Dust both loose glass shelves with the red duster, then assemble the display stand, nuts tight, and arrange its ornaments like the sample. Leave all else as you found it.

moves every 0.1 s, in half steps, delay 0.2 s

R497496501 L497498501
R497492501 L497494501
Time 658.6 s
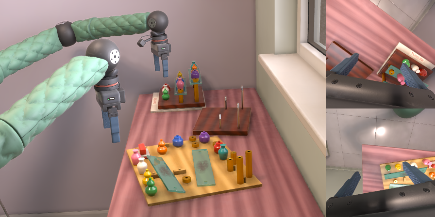C518 R456616560500600500471500596110e378602470 L490624749500600500471500596110e380584811

R497484501e507480504 L497484501e511494492
R496474503e505468503 L496472503e510480494
R496462503e505456503 L496462503e510468494
R497452501e507448504 L496454503e511460492
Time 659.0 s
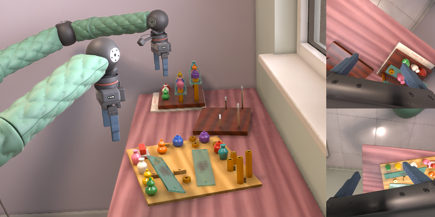C518 R456613560500600500471500596110e378599470 L490620749500600500471500596110e380581811

R497442501e507442504 L497444501e512456490
R497438501e509440505 L497438501e512454490
R497444501e509444505 L497444501e512456490
R497450501e507446504 L497450501e511458492
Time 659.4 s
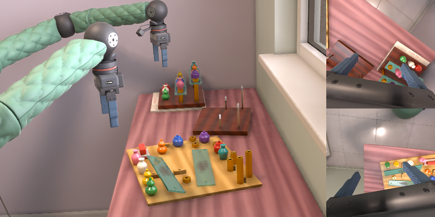C518 R456602560500600500471500596110e378589470 L490610749500600500471500596110e380571811

R496452503e505446503 L497454501e511460492
R496450503e507446504 L497452501e511460492
R496450503e507446504 L497452501e511460492
R497452501e507446504 L497452501e511460492
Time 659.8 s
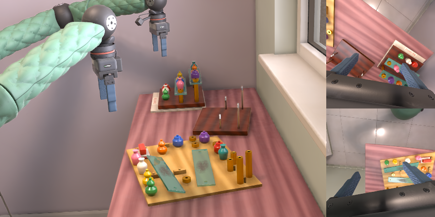C518 R456592560500600500471500596110e378579470 L490600749500600500471500596110e380561811

R497452501e507446504 L497452501e511460492
R497450501e507444504 L497450501e511458492
R496450503e507446504 L496452503e511460492
R496450503e507446504 L496452503e511458492
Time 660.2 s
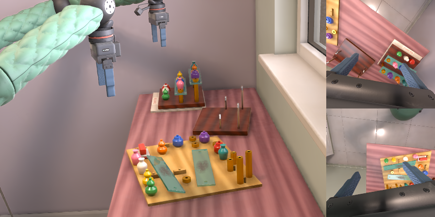C518 R456583560499600500471500596110e378569470 L490590748500600500471500596110e380551811

R497454501e507446504 L497454501e512460490
R497460501e505450503 L497460501e512464490
R497470501e505458503 L497472501e511472492
R497482501e505472503 L496482503e510486494
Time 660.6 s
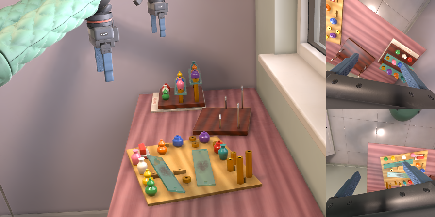C518 R456573560500600500471500596110e378559470 L490580748500600500471500596110e380541811

L496492503
R496496503
hold
hold
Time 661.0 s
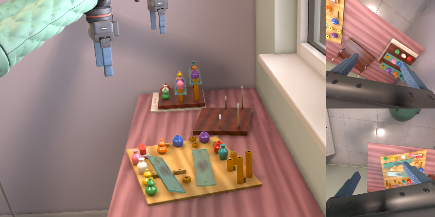C518 R456572560499600500471500596110e378557470 L490579749500600500471500596110e380539811

hold
B502498497
B506493489
B513487479
B519480469
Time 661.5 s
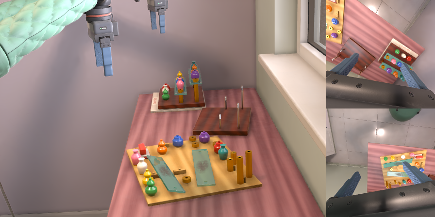C518 R456571559500600500472500596110e376557468 L491579747500600500472500596110e384539809

B524474459
B528469452
B531466448
B531466448
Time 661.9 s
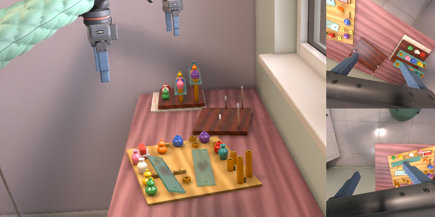C518 R457571536499600500482500598110e367557452 L511580720500600500482500598110e414539789

B530467448
B526471455
B523475461
B517481471
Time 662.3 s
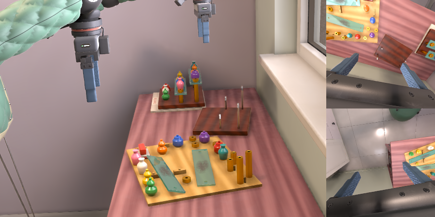C518 R454572501499600500497500600110e353557433 L536579675500600501497499600110e449539761

B510489482
hold
hold
hold
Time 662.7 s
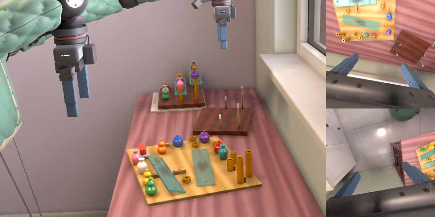C518 R451572485500600500504500600110e347557426 L545579652500600501504499600110e461539749

hold
hold
hold
hold
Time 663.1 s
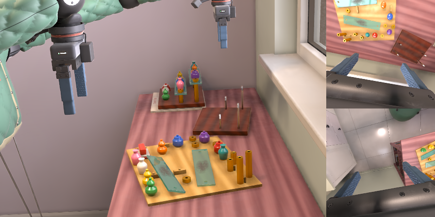C518 R450571486500600500504500600110e347557426 L544579653500600500504500600110e461539747

L497496505
hold
hold
L479516501500510500495
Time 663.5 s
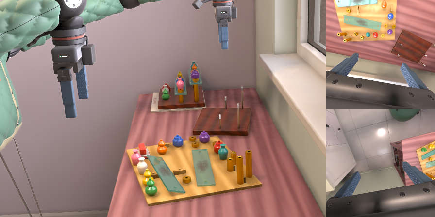C518 R451571486500600500504500600110e347557426 L544579653500600500504500600110e461539748

L459538497500520500489
L441556496500528500500
L435562495500534500493
L429568497500536500500e492536523
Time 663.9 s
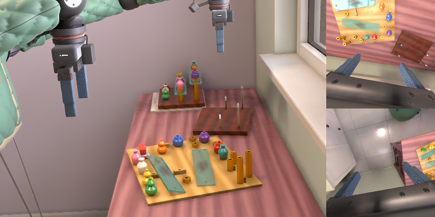C518 R451572486500600500504500600110e347557426 L539585652500600500514500599099e460543752

L429568497500536500493e491530522
L428568496499536502500
L429566494499536502493
L430566495500534500500
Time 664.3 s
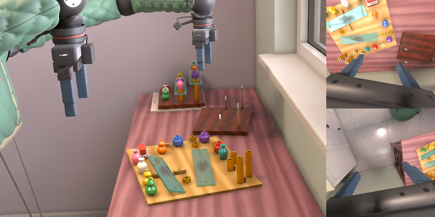C518 R451571486500600500504500600110e347557426 L524600651500600501540499592085e456549759

L430570495500536500493
L430568495499536502500e495536513
L431568498499534502493e494528511
L430568495498534499500
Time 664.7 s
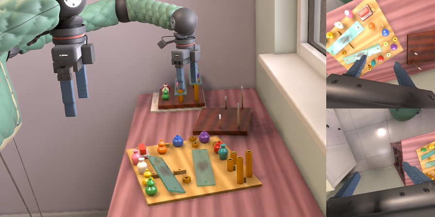C518 R451571486500600500504500600110e347557426 L509615649500600501563499578071e454557764

L430568495500536500493
R499494502 L429566494500538500500
L428570496499536502493
L430568495499534502500
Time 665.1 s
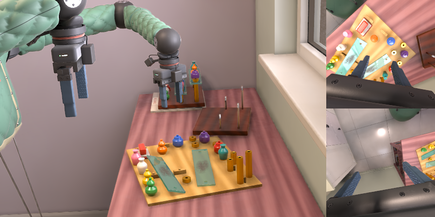C518 R451571486500600500504500600110e347557426 L493632648500600501583499555057e452564767

L430568495500534500493e501534498
L430568495500536500500e502532496
L432564496500534500497e503528495
L445552496500528500500e503530495
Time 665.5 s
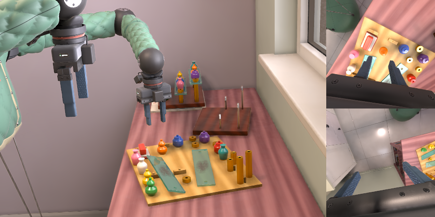C518 R451571486500600500504500600110e347557426 L480646647500600500594500535043e451571768

L460536499500520500500e502526496
L479516501499510502500e503514495
L490506502e504508493
L497498501498500499500e504500493
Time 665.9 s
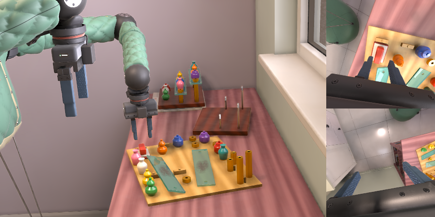C518 R451572486500600500504500600110e347557426 L470656646500600500598500517040e450575768

L499498502
hold
hold
hold
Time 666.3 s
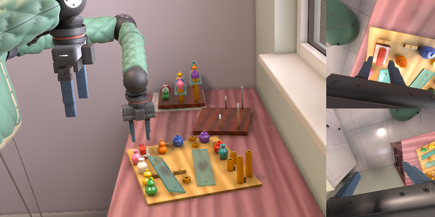C518 R451572486500600500504500600110e347557426 L469656646500600500599500517040e450575768

hold
L496496503
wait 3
L500518500
L500536500
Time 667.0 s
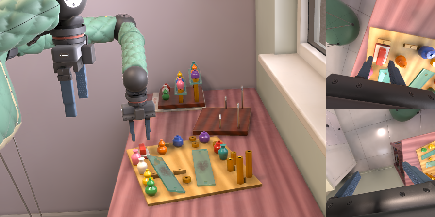C518 R451572486500600500504500600110e347557426 L469656646500600500599500517040e450575768

L500542500
L500536500
L497528501
L497520501
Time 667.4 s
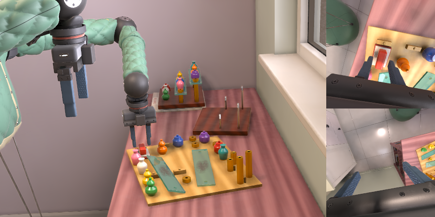C518 R451572486500600500504500600110e347556426 L470663646500600500599500517040e451580767

L496512503
hold
L499498502
L499496502500500500473
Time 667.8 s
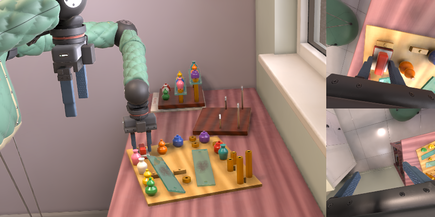C518 R451572486500600500504500600110e347557426 L469668646500600500599500517040e451582767

hold
L499498502
hold
hold
hold
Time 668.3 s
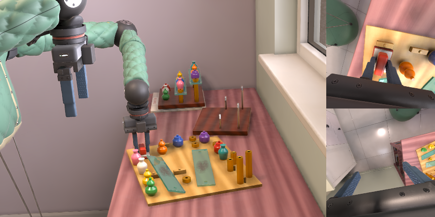C518 R451572486500600500504500600110e347557426 L470667646500600500599500517021e451581767

L499496502
L499484502
L497470501
L497462501
L497464501e505478498
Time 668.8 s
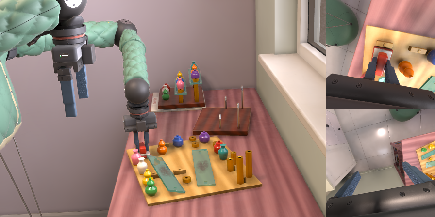C518 R451572486500600500504500600110e347557426 L470665646500600500599500517021e451580767

L499476502e506482497
Le505496496
hold
hold
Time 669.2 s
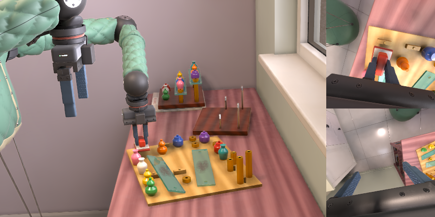C518 R451572485500600500504500600110e347557426 L470660646500600500599500517021e451577767

L496474503500500504500
L497450496499498511500
L512450477495494518500
L529470457494492524500
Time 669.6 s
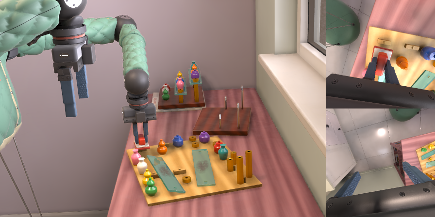C518 R451571486500600500504500600110e347557426 L470655645496600499598504518021e451575768

L543494439495492527500
L552512430494492524500e550522427
L553522429494492524500
L547526436493492521500
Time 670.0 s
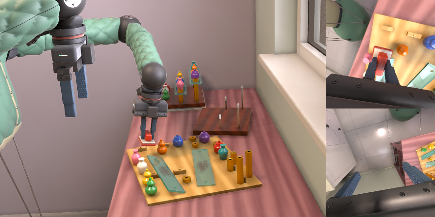C518 R451572485499600500504500600110e347557426 L478653633478597495595523523021e459577756

L530532459496496512500
L513534484498498504500
L500524500
hold
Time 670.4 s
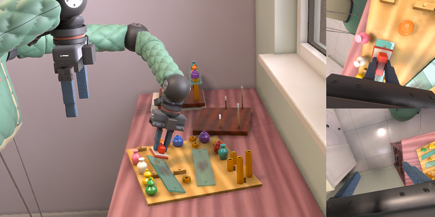C518 R451572486500600500504500600110e347557426 L486660623468594492591533525021e464584746

hold
hold
L496504500
L493510501
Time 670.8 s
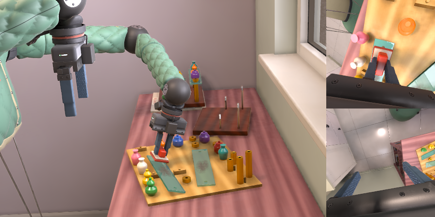C518 R451572486500600500504500600110e347557426 L486661623468594491591533525021e464584746

L493512501
L495510497
L501506480
L507502461e522508453
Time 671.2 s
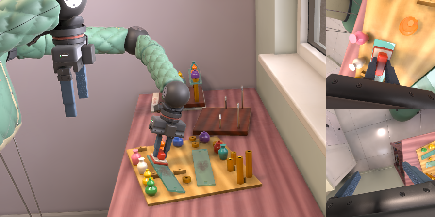C518 R451572486500600500504500600110e347557426 L485664623468594491591533525021e464586746

L512502447e528504442
L514502444
L511502445
L511502445
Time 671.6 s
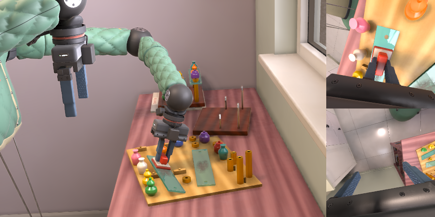C518 R451572485499600500504500600110e347557426 L488664611468594491591533525021e469586736

L512502443
L511502445e521508434
L511502445e520504436
L511502445
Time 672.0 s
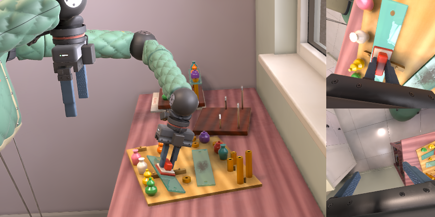C518 R451571486500600500504500600110e347557426 L491664599468594491591533525021e473588725

L512502443
L512502443
L509502448
L507502456
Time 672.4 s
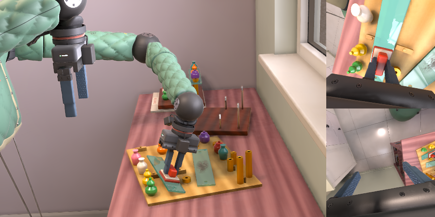C518 R451572486500600500504500600110e347557426 L494664588468594491591533525021e476588713

L504502475
hold
L497502501
hold
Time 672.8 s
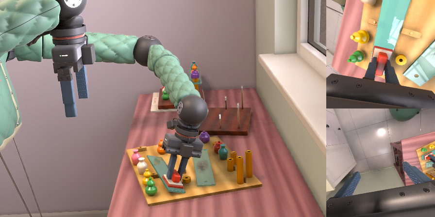C518 R451572486500600500504500600110e347557426 L496664582468594492591533526021e477589707

L497498501
L497478501500504496500e504488488
L503458504500508491500e505468494
L526458516502512483500
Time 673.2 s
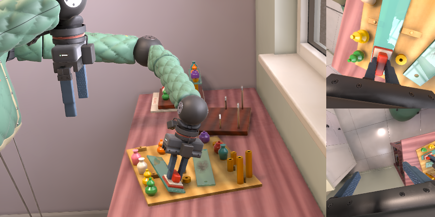C518 R451572486499600500504500600110e347557426 L496661582470595492592531524021e477588706

L549474528503518477500
L567490535504520475500
L575498537505520473500e503480495
L578502536503520472500e503476499
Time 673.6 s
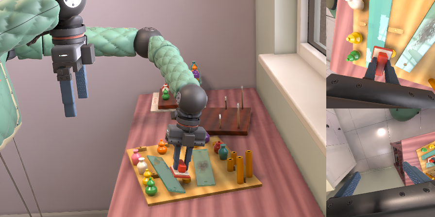C518 R451571486500600500504500600110e347556426 L505657586483598497598518514021e478580708

L571504533502518474500
L545518521502512483500
L518528509
L501524503
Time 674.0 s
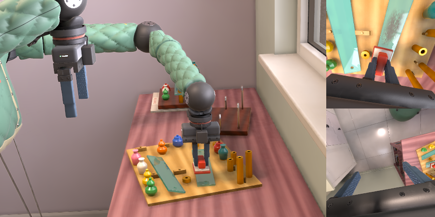C518 R451571486500600500504500600110e347557426 L520659593499600500600501501021e478576710

L499506502
L499496502
hold
hold
hold
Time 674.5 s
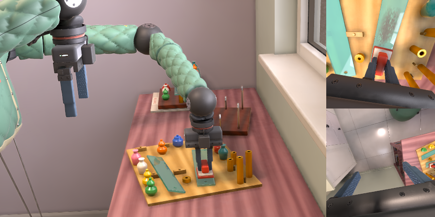C518 R451572486500600500504500600110e347557426 L520663593500600500600500501021e478578709

L497504501
L497512501
L499514502
L499512506
L498506526
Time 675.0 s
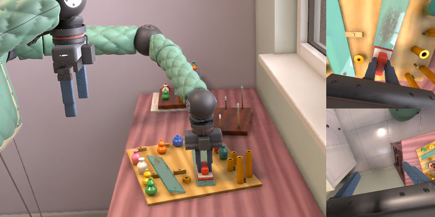C518 R451572486500600500504500600110e347557426 L520665593500600500600500501021e478580709

L496502546
L498502560e490502536
L497502562e489500537
L497502562e489502539
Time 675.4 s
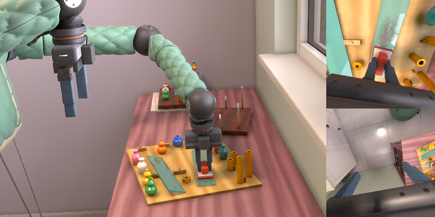C518 R451571486500600500504500600110e347557426 L520666600500600500600500501021e476580716

L495502561e489504539
L497502562e487500543
L499502563
L497502562
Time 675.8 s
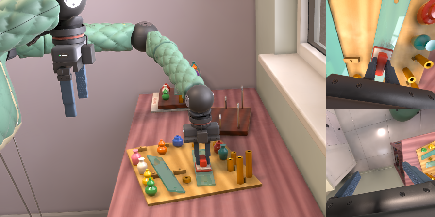C518 R451572486500600500504500600110e347557426 L520666613500600500600500501021e473578727

L497502562
L497502562
L497502562
L497502557e485498533
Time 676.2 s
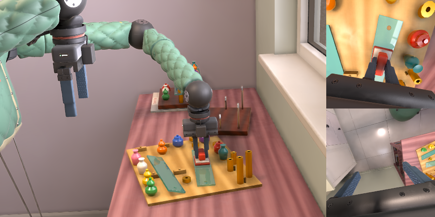C518 R451571486500600500504500600110e347557426 L520666626500600500600500501021e469578737

L498502551
L498502530
hold
hold
